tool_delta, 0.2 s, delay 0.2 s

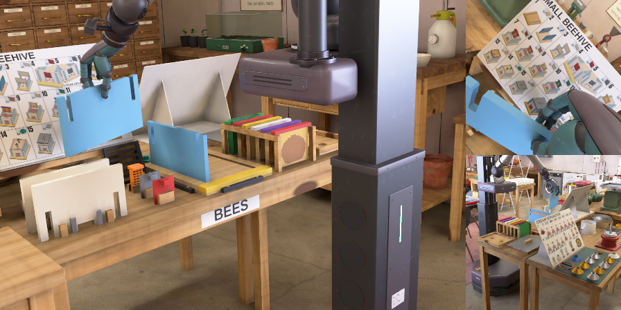R -336 231 1391, 0 100 4, -85 -3 53, 17, tips 15 30 124, 23 62 125, 6 62 125, -10 43 56, -22 42 51. Base. Camera 501, -1 28 96, 100 5 0

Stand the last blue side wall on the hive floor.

R411468488493492459485t502526490i498486495m500488495r500500500l501500500 B500500500
